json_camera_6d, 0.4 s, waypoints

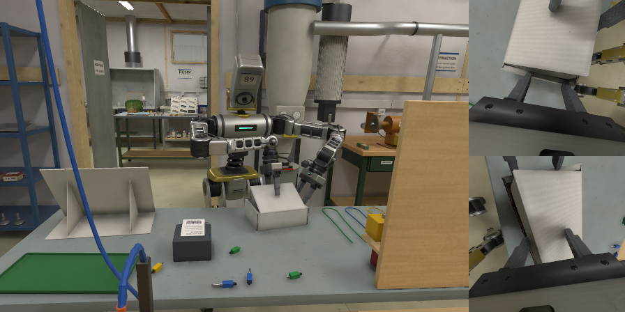R 162 150 1183, 7 100 -3, 30 -5 -95, 70. L 281 177 1207, -50 86 6, -32 -25 92, 60. Base. Camera 550, 2 -97 -25
{"right": {"position": [0.162, 0.150, 1.183], "rotation": [0.951, -0.056, 0.304, 0.301, -0.049, -0.952], "gripper": 0.070}, "left": {"position": [0.281, 0.177, 1.207], "rotation": [-0.805, -0.439, -0.399, -0.317, -0.250, 0.915], "gripper": 0.060}, "base": [0.000, 0.000, 0.000]}

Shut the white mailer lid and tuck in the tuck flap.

{"right": {"position": [0.161, 0.154, 1.185], "rotation": [0.951, -0.055, 0.304, 0.304, -0.011, -0.953], "gripper": 0.058}, "left": {"position": [0.282, 0.176, 1.207], "rotation": [-0.810, -0.434, -0.394, -0.315, -0.245, 0.917], "gripper": 0.060}, "base": [0.000, 0.000, 0.000]}
